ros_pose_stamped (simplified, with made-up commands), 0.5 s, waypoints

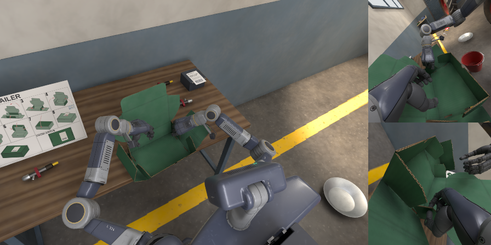R 578 -212 55, 56 0 -83, 4 100 2, 0, tips 18 38 105, 20 52 108, 6 45 62, -10 43 56, -22 41 51. L 542 -1 175, 1 -13 -99, -7 99 -13, 44, tips 15 -17 125, 21 -76 126, 4 -77 125, -13 -77 122, -28 -79 109. Base. Camera -49 333 1085, 48 -45 -75, -60 -79 9
right_pose: {position: {x: 0.5785, y: -0.2120, z: 0.0547}, orientation: {x: 0.024, y: 0.956, z: 0.006, w: 0.294}}
right_gripper: {position: 0.0000}
right_thumb: {thumb_x: 0.0177, thumb_y: 0.0377, thumb_z: 0.1053}
right_index: {index_x: 0.0199, index_y: 0.0516, index_z: 0.1077}
right_middle: {middle_x: 0.0064, middle_y: 0.0451, middle_z: 0.0623}
right_ring: {ring_x: -0.0101, ring_y: 0.0433, ring_z: 0.0557}
right_little: {little_x: -0.0218, little_y: 0.0415, little_z: 0.0509}
left_pose: {position: {x: 0.5419, y: -0.0010, z: 0.1747}, orientation: {x: -0.035, y: 0.997, z: -0.067, w: 0.004}}
left_gripper: {position: 0.0443}
left_thumb: {thumb_x: 0.0149, thumb_y: -0.0171, thumb_z: 0.1245}
left_index: {index_x: 0.0209, index_y: -0.0762, index_z: 0.1257}
left_middle: {middle_x: 0.0042, middle_y: -0.0765, middle_z: 0.1252}
left_ring: {ring_x: -0.0128, ring_y: -0.0767, ring_z: 0.1220}
left_little: {little_x: -0.0278, little_y: -0.0792, little_z: 0.1093}
base: {forward: 0.0000, left: 0.0000, turn_left: 0.000}

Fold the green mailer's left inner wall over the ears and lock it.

right_pose: {position: {x: 0.5787, y: -0.2118, z: 0.0520}, orientation: {x: 0.023, y: 0.956, z: 0.005, w: 0.291}}
right_thumb: {thumb_x: 0.0194, thumb_y: 0.0435, thumb_z: 0.1028}
right_index: {index_x: 0.0211, index_y: 0.0451, index_z: 0.1030}
right_middle: {middle_x: 0.0064, middle_y: 0.0444, middle_z: 0.0631}
right_ring: {ring_x: -0.0102, ring_y: 0.0436, ring_z: 0.0555}
right_little: {little_x: -0.0213, little_y: 0.0411, little_z: 0.0512}
left_pose: {position: {x: 0.5430, y: 0.0990, z: 0.1788}, orientation: {x: -0.025, y: 0.976, z: -0.217, w: 0.006}}
left_thumb: {thumb_x: 0.0147, thumb_y: -0.0178, thumb_z: 0.1247}
left_index: {index_x: 0.0209, index_y: -0.0769, index_z: 0.1256}
left_middle: {middle_x: 0.0042, middle_y: -0.0758, middle_z: 0.1244}
left_ring: {ring_x: -0.0128, ring_y: -0.0765, ring_z: 0.1220}
base: {forward: -0.0001, left: 0.0000, turn_left: 0.000}
